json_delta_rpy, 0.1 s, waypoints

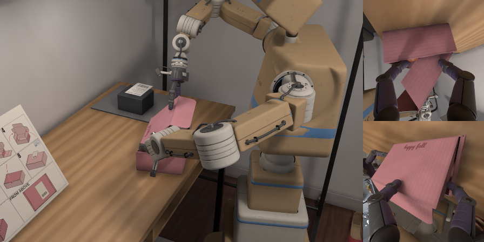R 394 -63 155, 5 53 -85, -8 -84 -53, 99, tips 0 -56 146, 0 59 146. L 416 133 92, 12 -80 -59, 99 3 15, 63, tips 0 40 146, 0 -40 147. Base. Camera 237 1336 897, 8 -87 -49, -99 -11 3

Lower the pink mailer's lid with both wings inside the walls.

{"right": {"position": {"x": -1.9, "y": -7.0, "z": -3.2}, "rotation": {"roll": 0.2, "pitch": -0.4, "yaw": 0.5}, "grip": 0.75, "thumb": {"thumb_x": 0.0, "thumb_y": 2.0, "thumb_z": 0.2}, "index": {"index_x": 0.0, "index_y": -2.8, "index_z": 1.3}}, "left": {"position": {"x": -2.4, "y": 3.8, "z": -7.4}, "rotation": {"roll": 0.7, "pitch": -0.2, "yaw": 3.0}, "grip": 0.59, "thumb": {"thumb_x": 0.0, "thumb_y": -0.1, "thumb_z": 0.1}, "index": {"index_x": 0.0, "index_y": -9.3, "index_z": 0.9}}}
